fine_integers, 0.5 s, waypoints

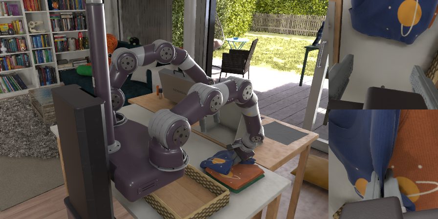R 542 -107 881, 8 45 -89, -14 -88 -46, 9. L 530 48 1022, 16 -5 -99, -99 -5 -15, 92. Base. Camera -412 -752 1602, 58 72 -38, 78 -63 0
54234,-10681,88060,-26566,2095,-552,860,52957,4822,102193,-22141,21134,-2293,9154,0,0,0

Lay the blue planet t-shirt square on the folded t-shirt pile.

54023,-11785,89085,-26196,1875,-480,504,52979,4821,102170,-22142,21133,-2295,9154,-5,1,0
